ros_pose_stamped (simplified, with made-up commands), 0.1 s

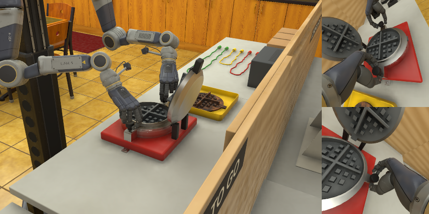R 497 -124 902, -1 0 -100, 99 -14 -1, 36, tips 15 21 124, 24 73 126, 6 72 125, -10 40 66, -21 39 60. L 498 130 902, 0 0 -100, -47 88 0, 34, tips 16 -22 124, 24 -71 125, 6 -72 125, -10 -40 60, -21 -39 55. Base. Camera 1051 -922 1484, -42 78 -47, 87 49 3
right_pose: {position: {x: 0.4972, y: -0.1244, z: 0.9018}, orientation: {x: -0.754, y: -0.657, z: 0.003, w: 0.003}}
right_gripper: {position: 0.0361}
right_thumb: {thumb_x: 0.0150, thumb_y: 0.0214, thumb_z: 0.1240}
right_index: {index_x: 0.0238, index_y: 0.0728, index_z: 0.1257}
right_middle: {middle_x: 0.0065, middle_y: 0.0722, middle_z: 0.1251}
right_ring: {ring_x: -0.0097, ring_y: 0.0400, ring_z: 0.0660}
right_little: {little_x: -0.0213, little_y: 0.0391, little_z: 0.0595}
left_pose: {position: {x: 0.4980, y: 0.1302, z: 0.9021}, orientation: {x: 0.243, y: -0.970, z: -0.001, w: 0.001}}
left_gripper: {position: 0.0343}
left_thumb: {thumb_x: 0.0158, thumb_y: -0.0219, thumb_z: 0.1236}
left_index: {index_x: 0.0237, index_y: -0.0707, index_z: 0.1249}
left_middle: {middle_x: 0.0058, middle_y: -0.0718, middle_z: 0.1250}
left_ring: {ring_x: -0.0100, ring_y: -0.0398, ring_z: 0.0604}
left_little: {little_x: -0.0215, little_y: -0.0391, little_z: 0.0553}
base: {forward: 0.0000, left: 0.0000, turn_left: 0.000}

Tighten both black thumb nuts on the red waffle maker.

right_pose: {position: {x: 0.4974, y: -0.1264, z: 0.9023}, orientation: {x: -0.597, y: -0.802, z: -0.001, w: -0.002}}
right_gripper: {position: 0.0360}
right_thumb: {thumb_x: 0.0151, thumb_y: 0.0212, thumb_z: 0.1240}
right_index: {index_x: 0.0238, index_y: 0.0729, index_z: 0.1256}
right_middle: {middle_x: 0.0064, middle_y: 0.0728, middle_z: 0.1250}
right_ring: {ring_x: -0.0097, ring_y: 0.0400, ring_z: 0.0661}
right_little: {little_x: -0.0213, little_y: 0.0384, little_z: 0.0594}
left_pose: {position: {x: 0.4980, y: 0.1296, z: 0.9026}, orientation: {x: 0.444, y: -0.896, z: -0.001, w: 0.001}}
left_gripper: {position: 0.0358}
left_thumb: {thumb_x: 0.0148, thumb_y: -0.0210, thumb_z: 0.1245}
left_index: {index_x: 0.0235, index_y: -0.0719, index_z: 0.1250}
left_middle: {middle_x: 0.0058, middle_y: -0.0721, middle_z: 0.1250}
left_ring: {ring_x: -0.0100, ring_y: -0.0398, ring_z: 0.0624}
left_little: {little_x: -0.0215, little_y: -0.0391, little_z: 0.0573}
base: {forward: -0.0001, left: 0.0000, turn_left: 0.000}
